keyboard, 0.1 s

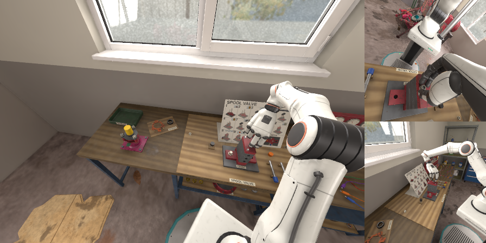R 415 588 390, 0 100 1, -63 1 -78, 14, tips 21 49 176, 34 83 177, 8 86 177, -14 61 79, -31 60 72. Base. Camera 807, 0 73 69, 100 0 0

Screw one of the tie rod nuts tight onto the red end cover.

> w1 q12 thumb 0 -1 0 index 0 1 0 ring 0 -1 2 little -1 0 2
